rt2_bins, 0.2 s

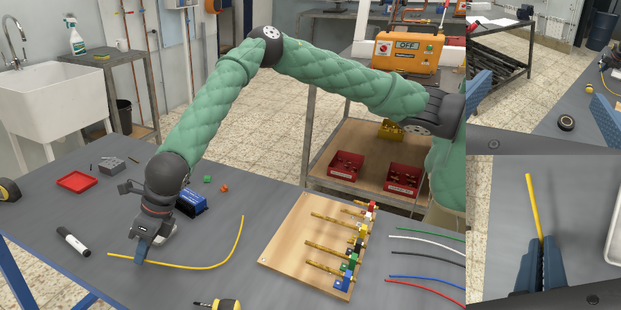R 905 -643 27, 37 -18 -91, -86 -44 -26, 4. L 839 90 318, 59 -79 -17, -81 -58 -10, 110. Camera 1191 -176 566, -70 -51 -49, -58 81 -2

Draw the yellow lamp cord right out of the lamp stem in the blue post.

0 128 128 128 128 128 128 190 128 128 128 128 128 128 0
